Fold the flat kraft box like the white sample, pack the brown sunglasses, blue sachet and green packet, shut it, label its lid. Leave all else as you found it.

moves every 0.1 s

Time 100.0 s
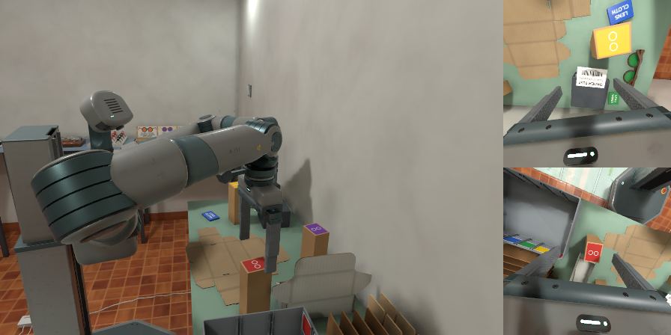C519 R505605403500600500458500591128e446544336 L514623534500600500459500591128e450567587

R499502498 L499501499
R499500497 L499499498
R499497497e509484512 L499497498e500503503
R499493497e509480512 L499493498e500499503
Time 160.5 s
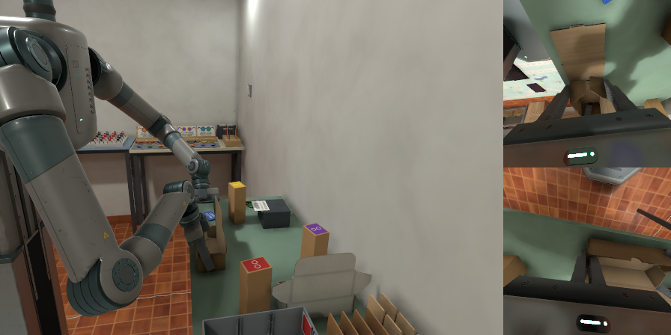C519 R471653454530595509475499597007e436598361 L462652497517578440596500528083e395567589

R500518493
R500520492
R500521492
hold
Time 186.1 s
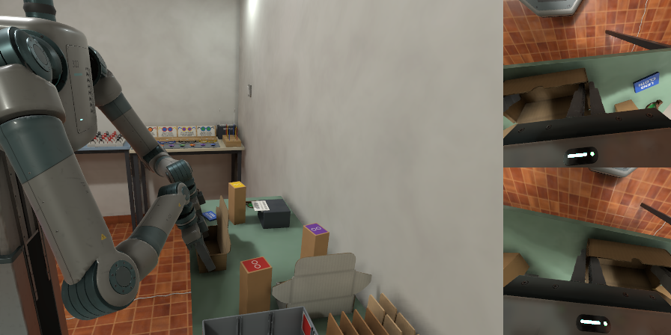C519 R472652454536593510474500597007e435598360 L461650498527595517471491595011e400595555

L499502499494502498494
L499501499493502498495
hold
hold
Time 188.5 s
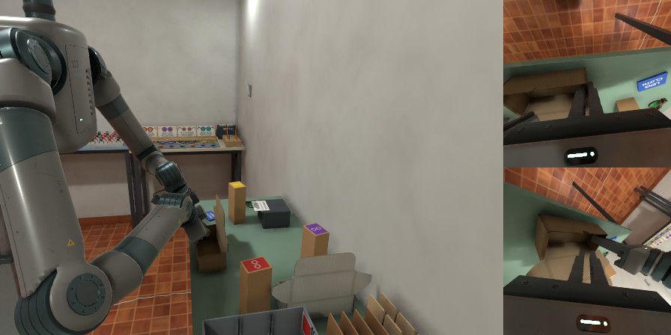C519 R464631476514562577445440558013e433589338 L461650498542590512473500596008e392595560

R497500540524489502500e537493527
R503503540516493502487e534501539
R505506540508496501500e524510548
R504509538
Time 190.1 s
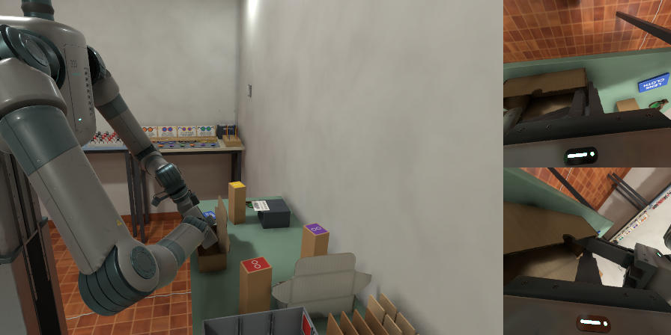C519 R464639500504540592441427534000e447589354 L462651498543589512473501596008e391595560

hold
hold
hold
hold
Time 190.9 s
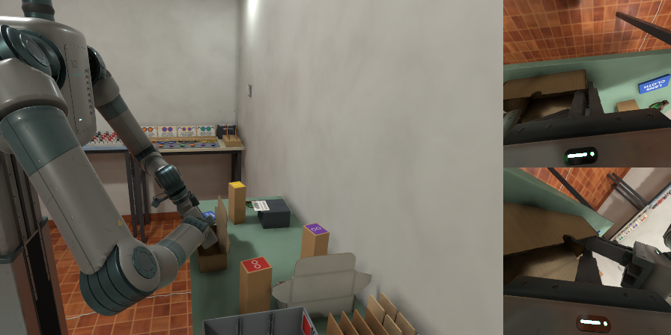C519 R464639500503540592441427534000e447589354 L461652498543589512473500596008e390596560

R500504498 L497506498
R500496498 L497503498
R500488498 L497501498
R500482496 L497500498
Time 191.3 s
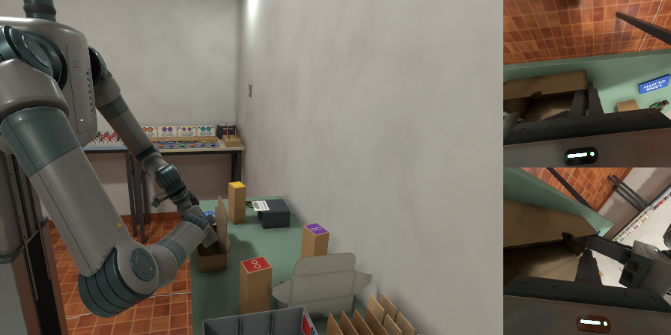C519 R465638500503542591442427536000e446590354 L461652498543589512473500596008e390596560

R501482486 L497499497
R502486471
R497490459
R491493455 L500500498500500500519
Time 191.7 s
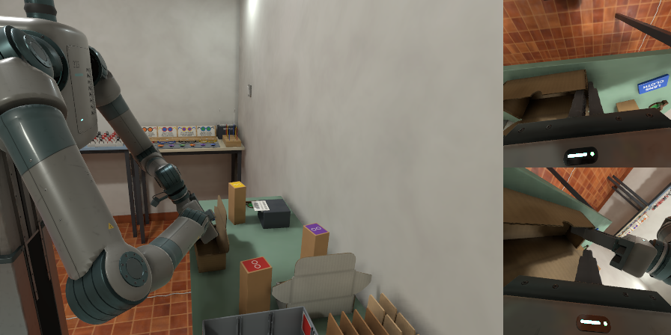C519 R465632493503543590441428536000e445587346 L461652498542590512473500596008e391596559

R489496461 L500500498500500502500
R492498470 L500499497499500503500
R497500483 L500500497499500503500
R499501492
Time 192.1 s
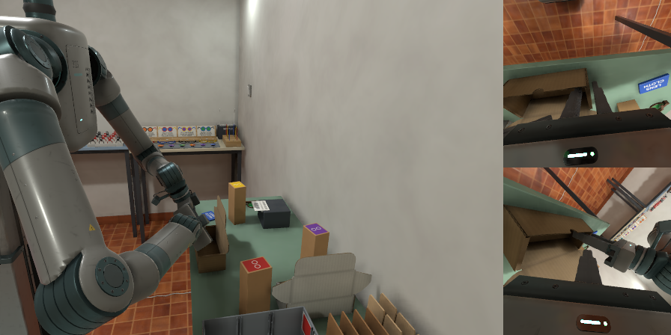C519 R462630481503542591441427536000e442582336 L461651497540591511473500596027e392595559

L499501499
hold
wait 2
R500502498
L500502499
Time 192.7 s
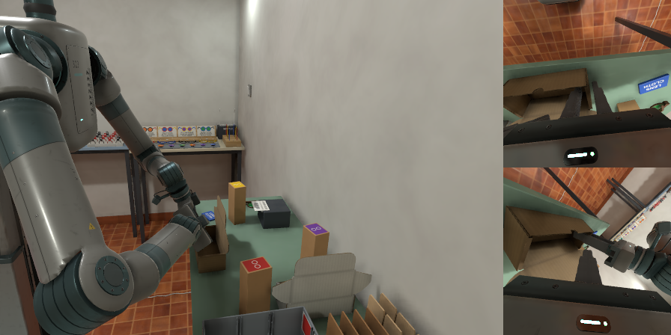C519 R462630481503542591441427536000e443582335 L461651498540591511473500596027e392595559

L501502499
hold
L500501499
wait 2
R497494484 L497484498
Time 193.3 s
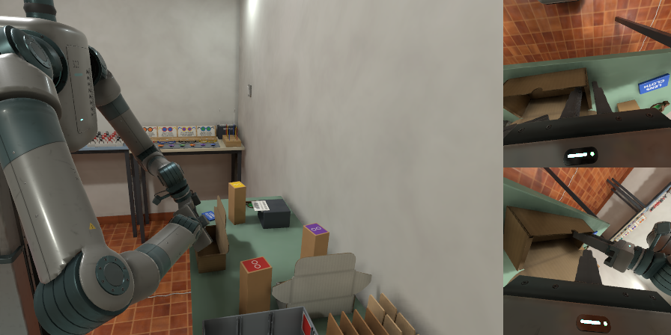C519 R462630481503542591441427536000e443582335 L461652498540591511473500596027e392595559

R494486469 L495467498e505488517
R488482455498500502500 L491454500
R484480451496500505500 L486454505500500501500
R488471457493501509500 L477467519500501502500
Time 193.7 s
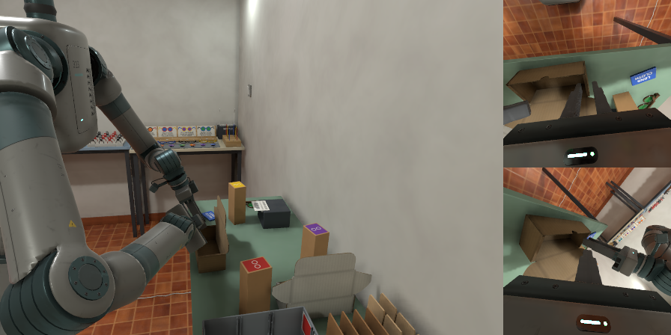C519 R458624469503544590443427538000e439575324 L459638498540591511473500596027e395593561

R496460467490501513513 L472482535500501504500
R506451480487502516500 L480497551499501506500
R512448489486502517511 L495504559499501508507e471455562
R518448498485502517500 L510507562498501509500e479450558
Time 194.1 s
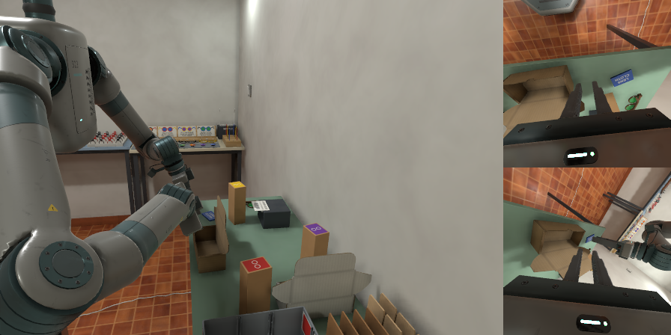C519 R458609460496556583457424550023e443565318 L452634514534594509475500597033e388585576

R522449504486502516512 L519508561498501509508e486451550
R525450510487501516500 L523508559498501509500
R525453514488501515500 L525508559498501509507
R522460514490501513500 L525507559498502509500
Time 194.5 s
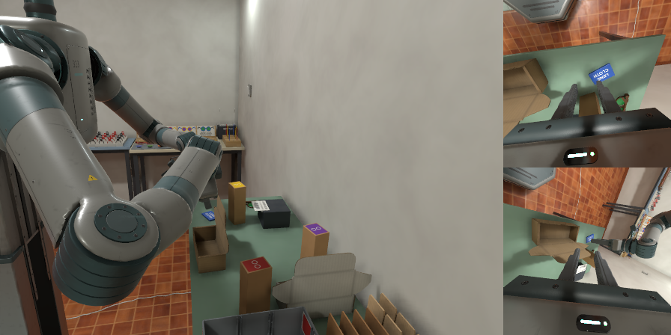C519 R467591463486567573474427563035e460557327 L460637535523597507476499597048e387572588

R517470512492501509500 L526507559497502509508
R509483506495501505500 L525507558497502509500
R504493501498500502500 L526507558498501509507
L528507556498501509500
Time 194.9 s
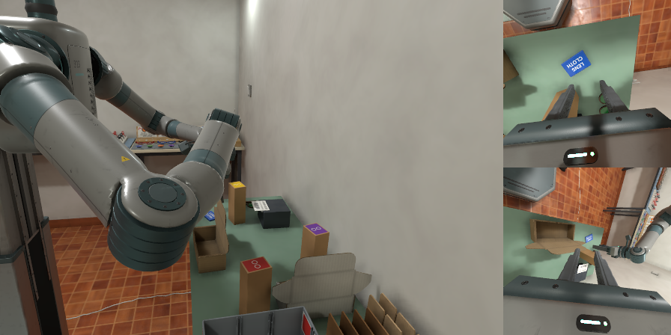C519 R471583467481571567480430568035e468553334 L470640556512599503479500598063e389563594

L532506553498501508507
R500501498 L541506542498501507500
L547506530499501506500
L546504514500501505500
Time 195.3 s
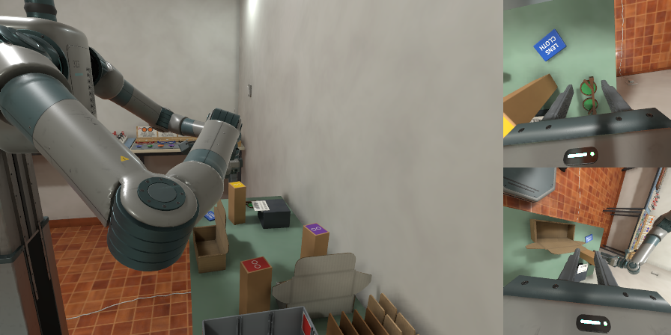C519 R472583467481571568480430568035e468553334 L484642573503600500480501598070e400561591

L538502502
L523501495
L510500495
hold
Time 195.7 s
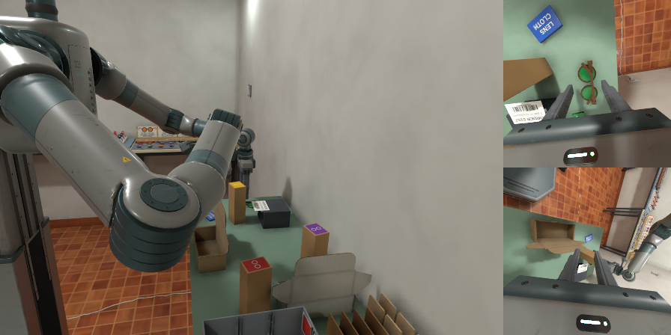C519 R472583467481571568480430568035e468553334 L494643573500600500480500598070e411561586

hold
hold
hold
hold
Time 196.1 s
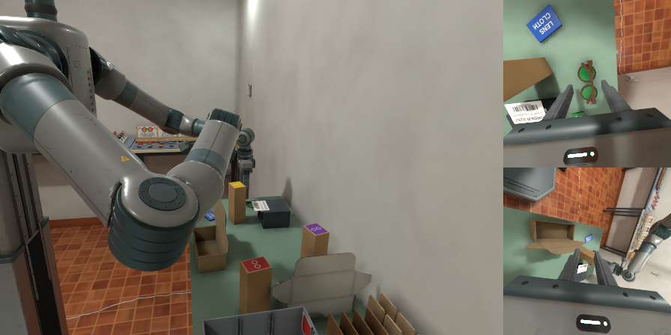C519 R471583467481571568480430568035e468553334 L494643573500600500480500598070e411561585

R501502497 L500499497
hold
hold
R500501498
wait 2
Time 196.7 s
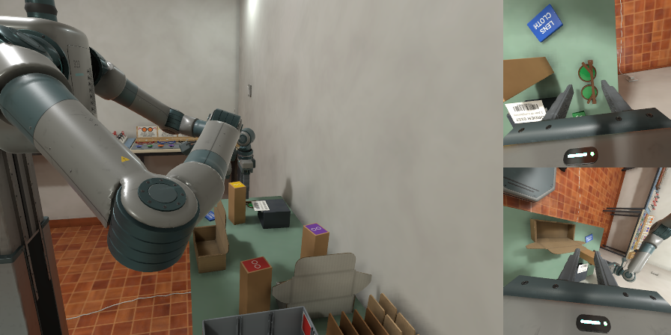C519 R472583467481571568480430568035e468553334 L494642573500600501480500598070e411561585

L500513499500501500500
L500526500500503500500
L499533500
R500501498 L499530500
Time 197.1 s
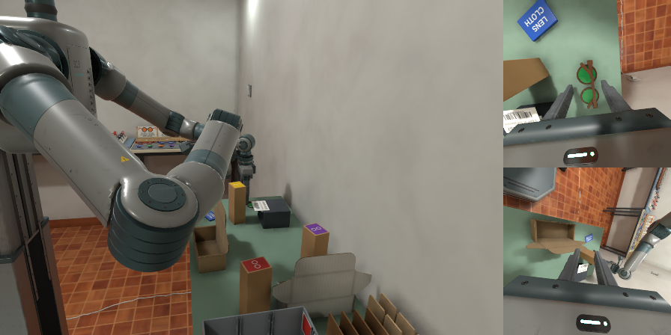C519 R472583467481571568480430568035e468553334 L495650573500600500483500598070e412564583

L499523499
L499516498
L499509498
hold
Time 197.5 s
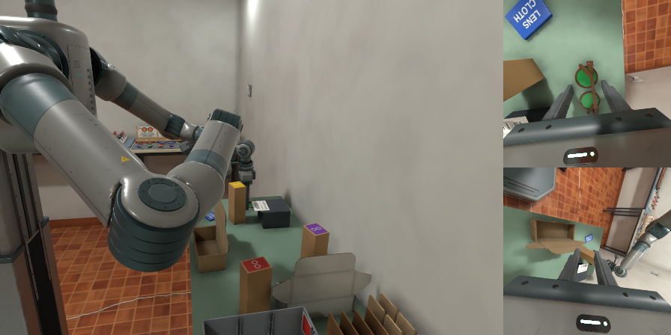C519 R472583467481571568480430568035e468553334 L495656573500600500483500599070e412566581

hold
hold
L498499498500500500497
hold
L499499499500500500497
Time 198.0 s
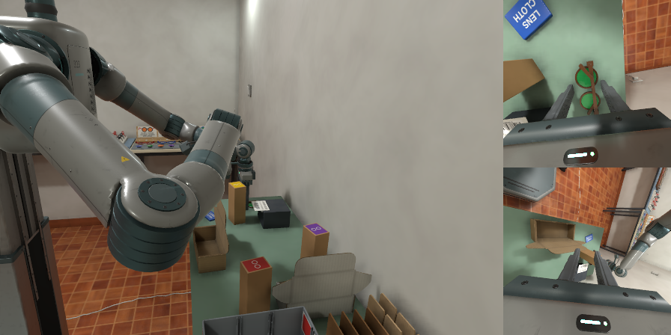C519 R472583467481571568480430568035e468553334 L495656573500600500483500599067e412566581

L499500499
L499500498500500500497
L499500498
L499500498500500500497
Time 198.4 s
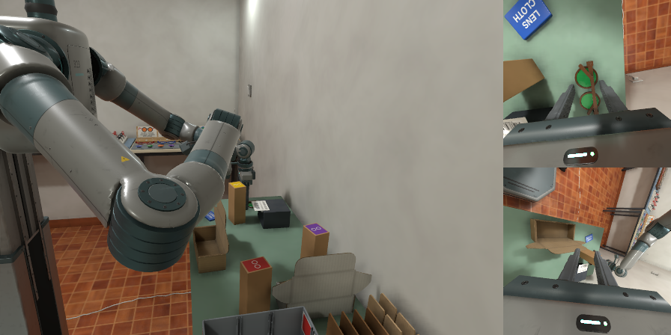C519 R472583467481571568480430568035e468553334 L495656573500600500483500599062e412567581

hold
L499499498500500500497
hold
L499499498500500500497
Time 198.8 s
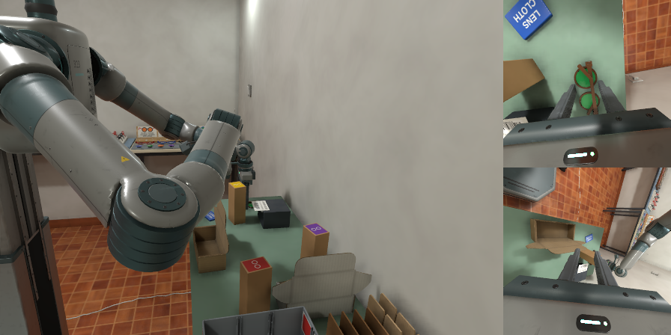C519 R472583467481571568480430568035e468553334 L495656573500600500483500599055e412567581

hold
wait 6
L498499499
Le504497500
hold
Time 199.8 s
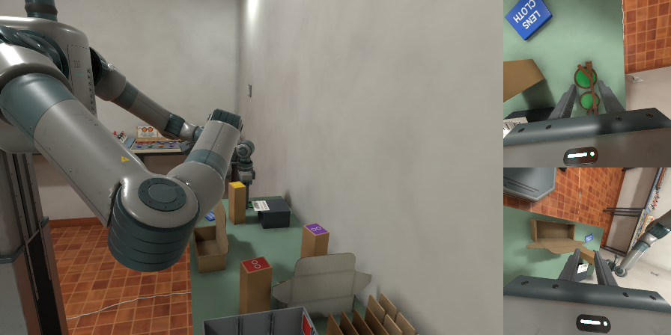C519 R472583467481571568480430568035e468553334 L494656573500600500483500599055e412566581

hold
hold
L498483498
L497466497
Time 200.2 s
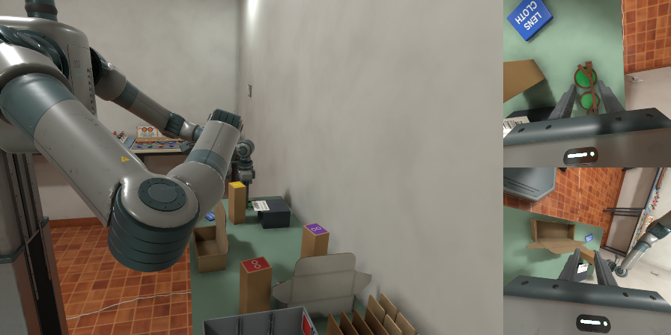C519 R472583467481571568480430568035e468553334 L494653574500600500483500599055e412565582

L493452491498500500500
L487450484496500500500
L481451478494499499500
L477451475494499499500
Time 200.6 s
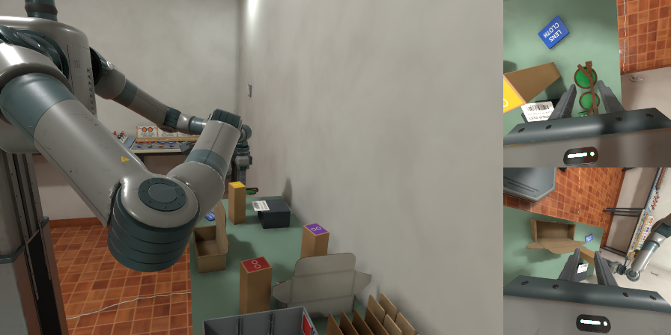C519 R472583467481571568480429568035e468553334 L490636569502600496482505598055e407560588

L475452472493499499500
L475451471493500499500
L476452471492500499500e480483518
L476451471492499499500
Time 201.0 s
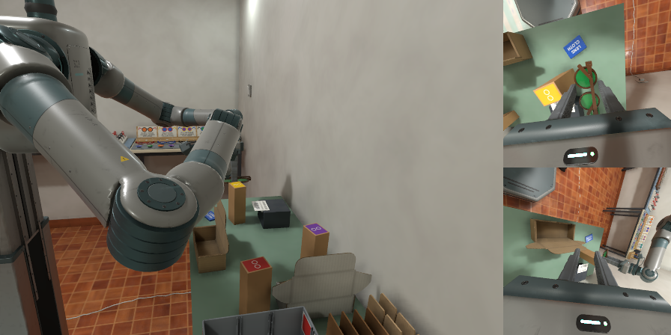C519 R472583467481571568480429568035e468553334 L481619560504599488482513598055e400555595

L476452470492499499500
L475452468492499499500
L475455466491499499500
L475458462490499499500
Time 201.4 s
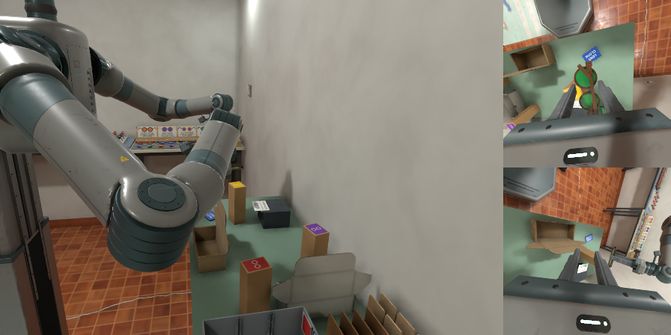C519 R472583467481571568480430568035e468553334 L473603550506598479481522596055e395550599

L475464456489499498500
L475470450488499498500
L476480445487499498500
L478488441486499498500
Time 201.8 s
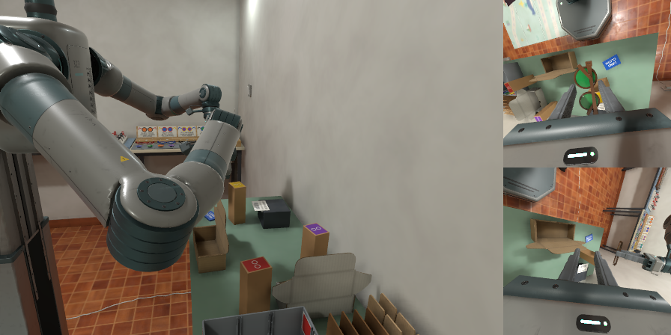C519 R472583467481571568480430568035e468553334 L464593534509593466480535591055e392549601

L482495438486499497500
L486497436486499497500
L491498435486499497500
L494499435486499497500
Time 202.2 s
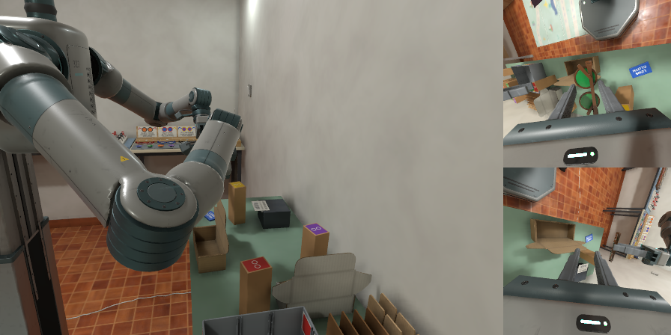C519 R472583467481571568480430568035e468553334 L460592513513586451480551584055e391556598

L498499435486498497500
L500499435487498497500
L502499436487499497500
L503500437488499497500
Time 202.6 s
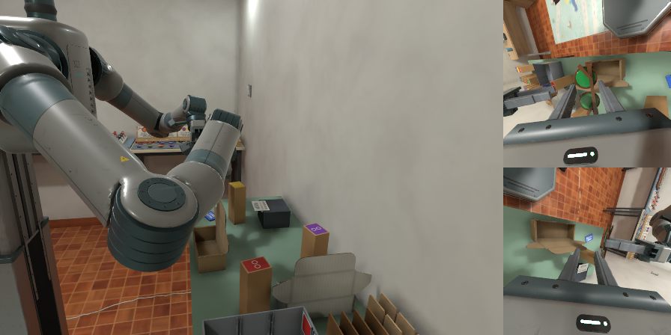C519 R472583467481571568480430568035e468553334 L460591491517577438481564574055e396567589

L504505443490499498500
L504510451492499499500
L504514464
L503514476
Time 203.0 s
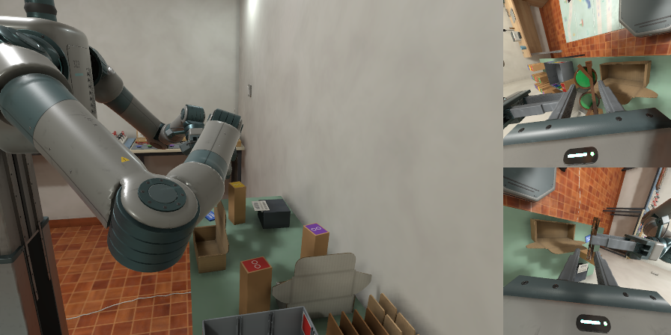C519 R472583467481571568480430568035e468553334 L461594476519571432480570568055e399577579

L501510487
hold
hold
hold
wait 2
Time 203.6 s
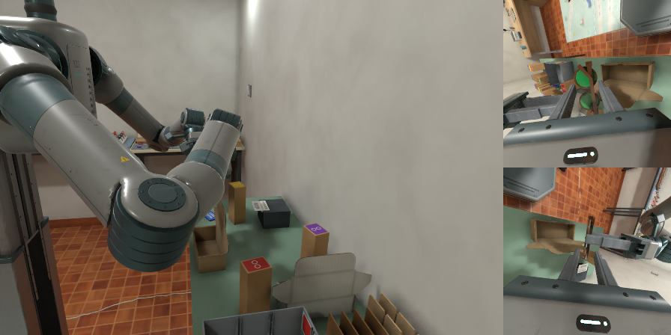C519 R472583467481571568480430568035e468553334 L462596474519571432481571568055e400579577

L499501497
hold
L498502497
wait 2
L499501498
hold
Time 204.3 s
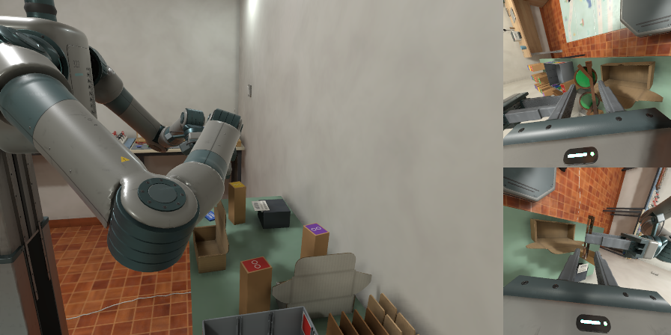C519 R472583467481571568480430568035e468553334 L461596474519571432481571568055e400579576

R498507504e512505523
R495518515
R492527523
R491530526
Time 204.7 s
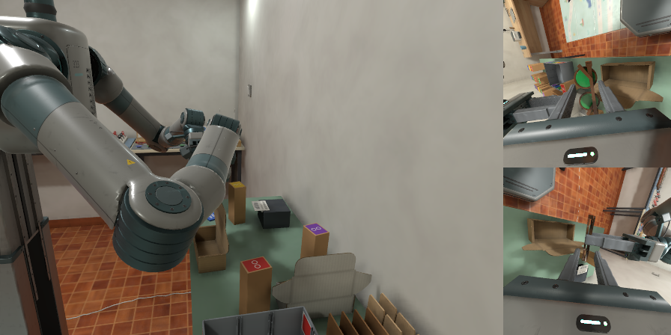C519 R471588471480571568480429568035e469556338 L461596474519571432481570568055e400579576

R493526522500501500500
R494520516
R496512508
R498506503
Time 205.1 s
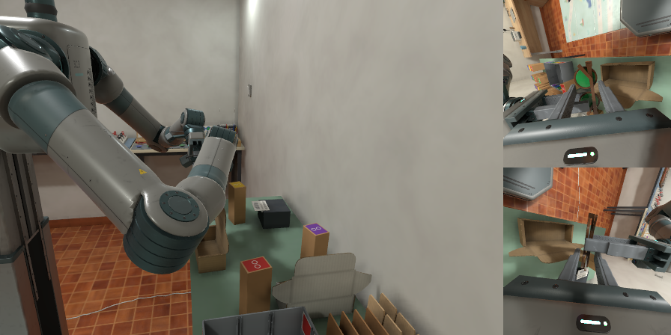C519 R469595478481571568481430568035e469561344 L462596474519571432481571568055e400579576

hold
hold
R499501498500500500497
hold
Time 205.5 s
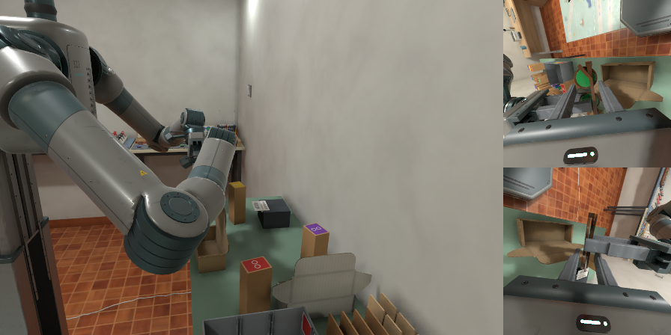C519 R469595478481571568481430568033e469562345 L462596474519571432481571568055e400579576

R499501498501500500497
hold
R500501498500500500497
R500501498500500500500
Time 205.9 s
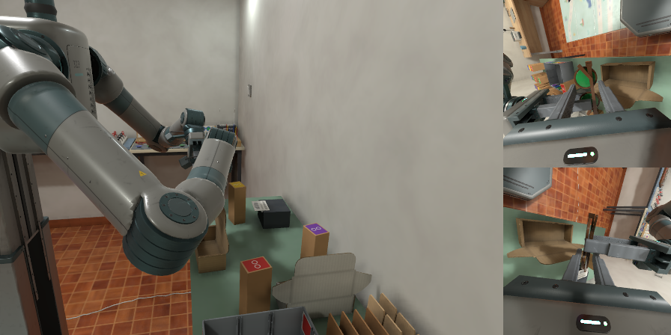C519 R469595478481571568481429568027e469562344 L461596474519571432481571568055e400579576

R500501498500500500497
hold
R499501498500500500497
hold
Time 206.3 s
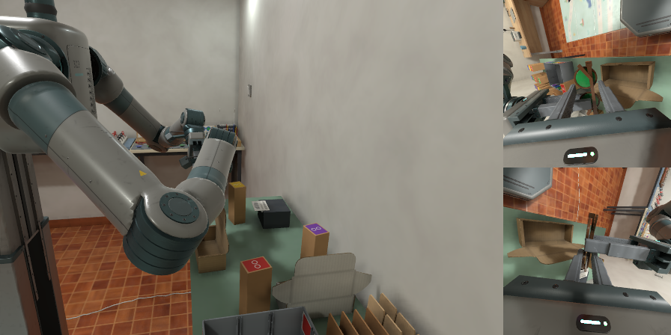C519 R469596478481571568481429568021e469562345 L462596474519571432481571568055e400579576

R499500498500500500497
hold
R500500499500500500497
hold
hold
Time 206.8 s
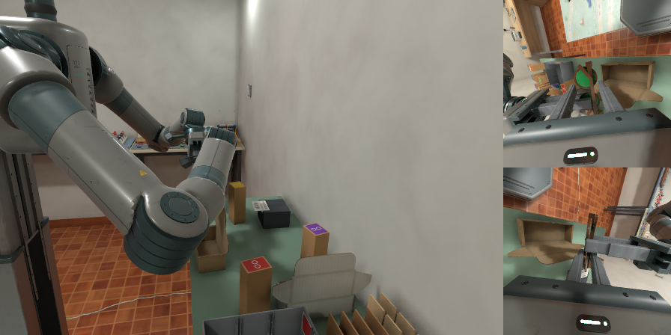C519 R469595478481571568481430568018e469562345 L462596474519571432481571568055e400579577

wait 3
L499501497501500500517
hold
hold
L499501498
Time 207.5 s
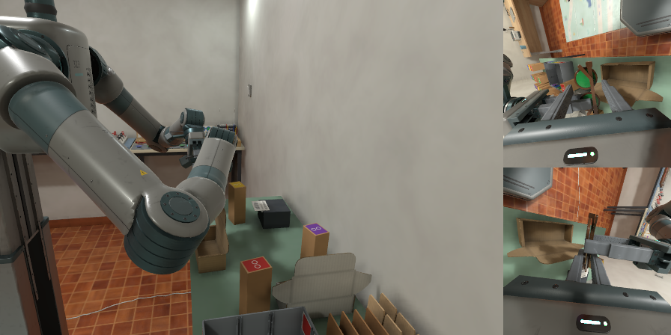C519 R469595478481571568481430568018e469562345 L462596474519571432480570568072e400579576

L497495505
L493484517
R499501498 L491484532504499500500
L491498544509496501500
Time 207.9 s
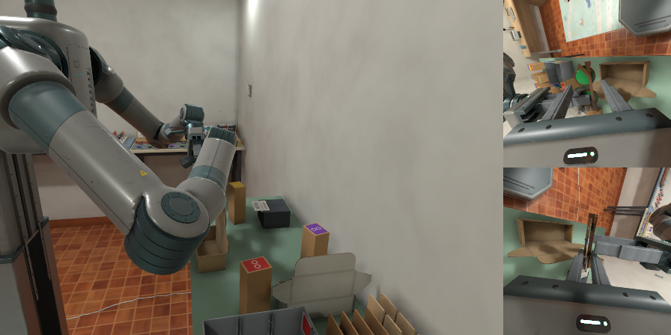C519 R469595478481571568481430568018e470562345 L460592479520572433480570569072e398575581

L493520550514493503500
L495537553518490504500
R499506497499496496500 L496546553521489504505
R496516496496489488500 L497548555523488504500
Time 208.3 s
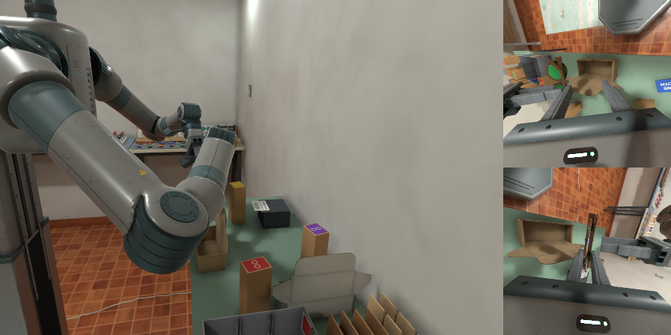C519 R469596478481571567480430569018e469562345 L459602498523584450471555578077e391570589

R494524496493483480500 L497548557523488505504
R493528497491480476500 L497546558523488505500
R493528497491479475500 L496547558523488505504
R493528497490479475500 L496548555523489504500
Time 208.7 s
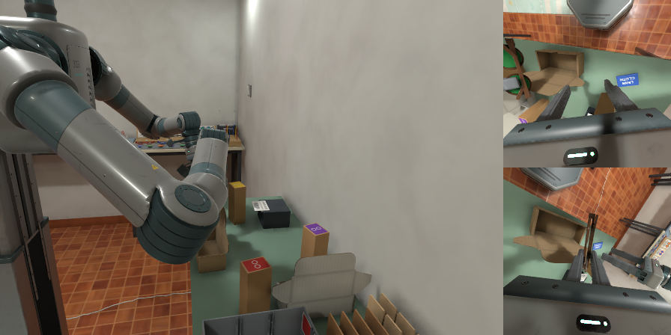C519 R467604478487582556449446567018e473561351 L459618519524595478457531585085e387569591

R493527496490479475500 L495550552522489504505
R494528496490479476500 L495551549521490503500
R494527497490478476500 L496546544518490503500
R494526498489478477500 L497539535515492502500
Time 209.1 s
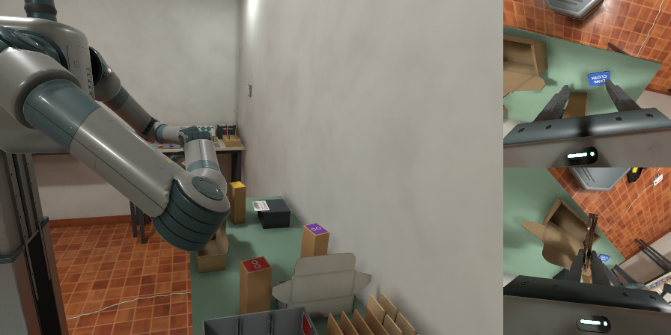C519 R465614477499590544421473555018e477561359 L458635537521598505445508583090e383572589

R494525498488478477500e515498554 L498526524510495502500
R495524499487478477500e514497556 L498514511506498501500
R495523499487478478500e512497559
R495522500486478478500e510498561 L499501498
